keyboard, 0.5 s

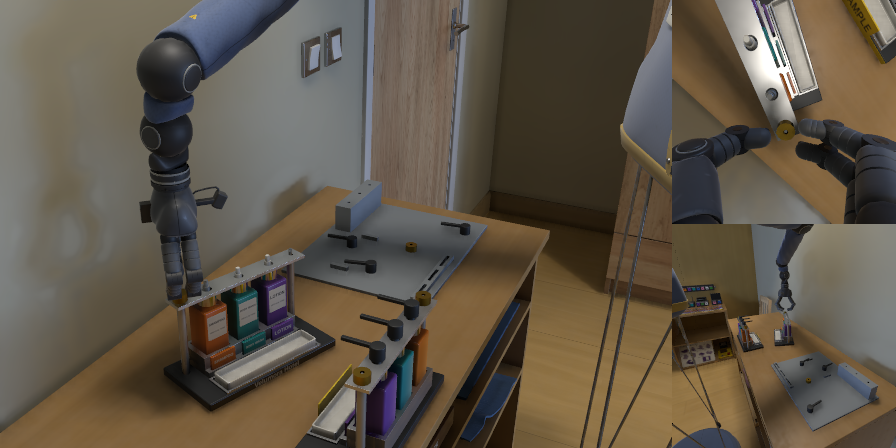R -248 654 1134, 0 100 0, 32 0 -95, 30, tips 0 -27 158, 15 26 161, -15 25 160. Base. Camera 841, 0 43 90, 100 -1 0

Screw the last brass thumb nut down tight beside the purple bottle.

> d69 r17 w77
